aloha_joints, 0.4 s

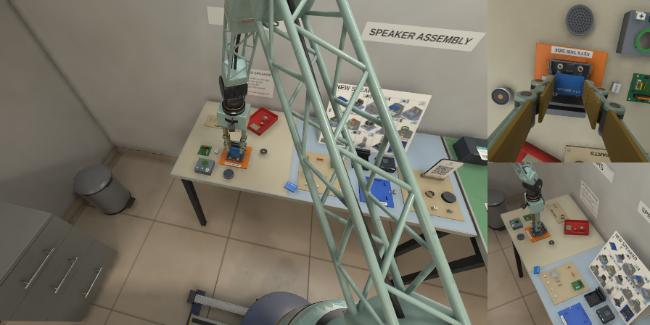R joints -32 57 100 1 23 31, 706 422 76, 0 1 -100, 0 100 1, 49. Torso joints 282. Base. Camera 51 227 901, 57 13 -81, 23 -97 0
[-0.555, 0.989, 1.750, 0.020, 0.393, 0.541, 0.28, 0.282, 0.000, 0.000, 0.000]

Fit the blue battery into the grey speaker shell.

[-0.560, 1.011, 1.737, -0.002, 0.395, 0.560, 0.24, 0.282, 0.000, 0.000, 0.000]
